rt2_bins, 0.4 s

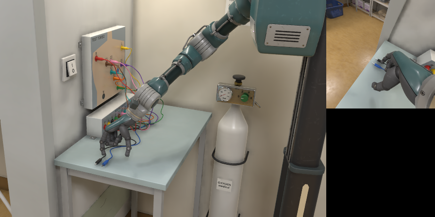R 512 -52 46, -6 34 -94, 99 -6 -8, 47, tips 15 4 124, 15 89 125, 6 43 74, -10 40 66, -21 39 60. Base. Camera 222 1074 656, 11 -93 -36, -99 -13 4

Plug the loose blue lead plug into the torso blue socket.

0 128 128 113 128 128 128 129 128 128 128 128 128 128 128 128 128 128 128 128 128 128 128 128 128 128
